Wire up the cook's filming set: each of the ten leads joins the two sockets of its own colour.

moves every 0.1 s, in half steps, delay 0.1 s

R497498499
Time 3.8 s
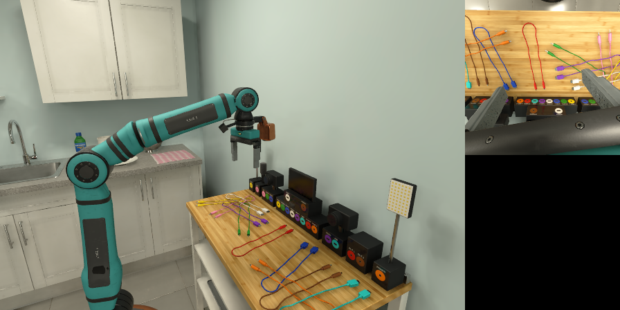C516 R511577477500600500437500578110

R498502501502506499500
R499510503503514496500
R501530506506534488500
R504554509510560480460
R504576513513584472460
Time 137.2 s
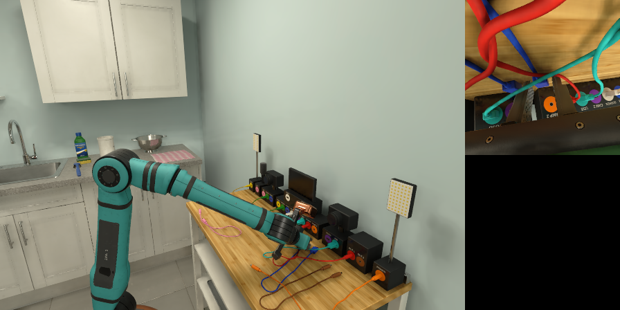C516 R567656465553565554428500570019

R498496501500500500500
hold
hold
hold
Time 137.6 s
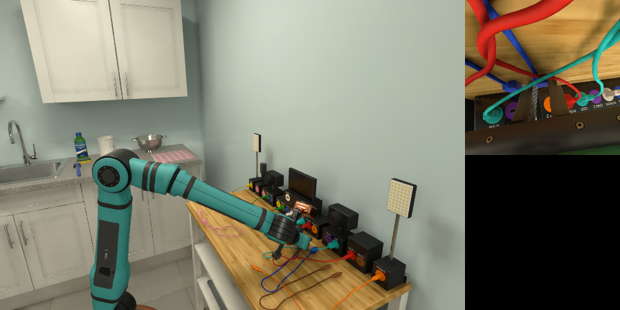C516 R567656465553565554428500570018

hold
R497476499
R497450499
R497412499
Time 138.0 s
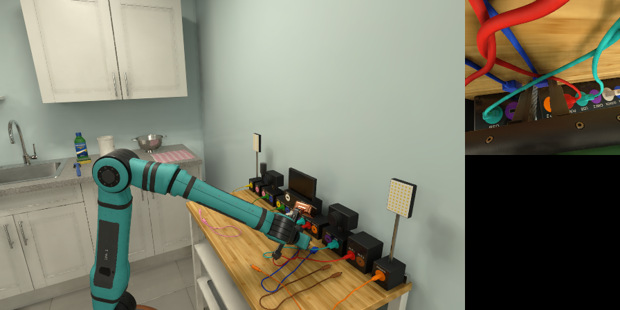C516 R567656465553565554428500570018

R496386500
R488376499
R478378495500502500500
R455380490500506500500
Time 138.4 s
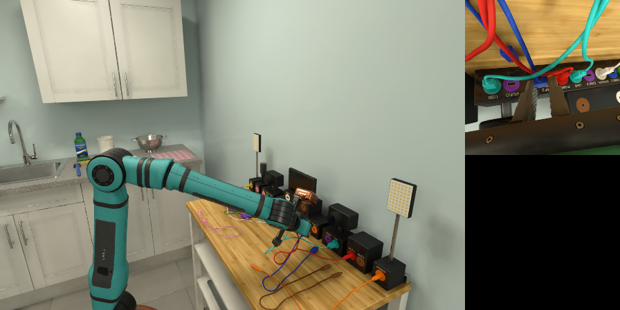C516 R567641465553565554428500570018

R430374485500510500500
R413366480500512500500
R403362478500512500500
R400362477498512501500
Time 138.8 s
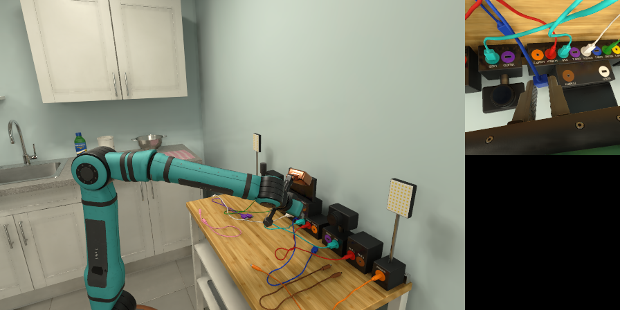C516 R558621463555565552431500573018

R398362478498512501500
R397360479498512501500
R397360481500512500500
R397362481500514500500
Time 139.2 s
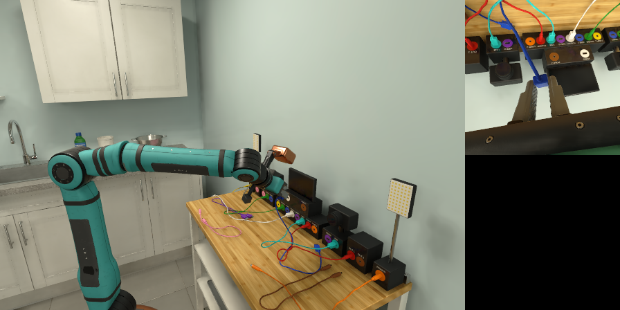C516 R542599460558566548436500577018

R397362481500514500500
R398364483498514501500
R397364485498512501500
R399366489498512501500
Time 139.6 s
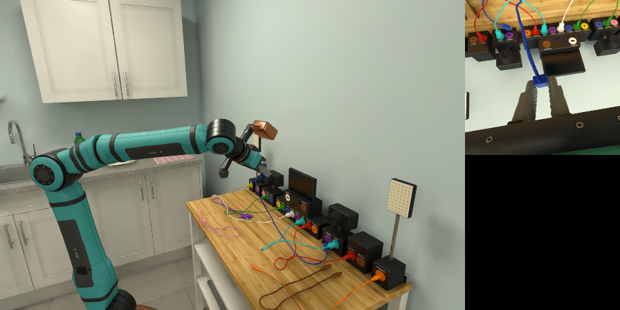C516 R526577457562566543443500582018

R398368492500512500500
R399372498500512500500
R402382508500512500500
R416410528501514502500
